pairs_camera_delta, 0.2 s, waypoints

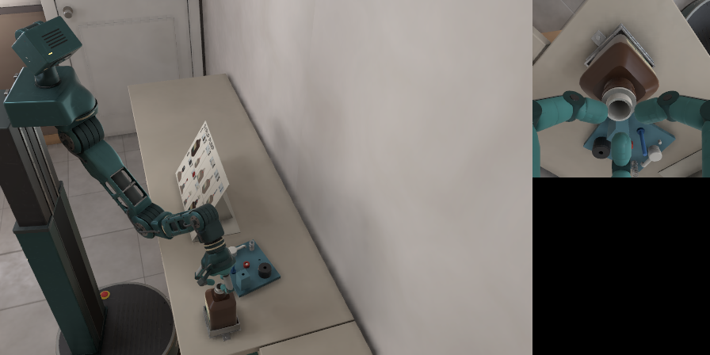R -142 325 1416, -4 75 66, -57 -56 60, 28, tips 0 -22 136, 19 11 136, -19 11 136. Base. Camera 1377, 3 -75 -66

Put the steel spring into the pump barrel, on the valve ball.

position x=+21 y=-48 z=+45 rotation rx=+0.3 ry=-6.8 rz=-6.2 grip=+2 thumb thumb_x=+0 thumb_y=-1 thumb_z=+0 index index_x=+1 index_y=+1 index_z=+0 middle middle_x=-2 middle_y=+1 middle_z=+0 | base forward=+0 left=+0 turn_left=+0.0
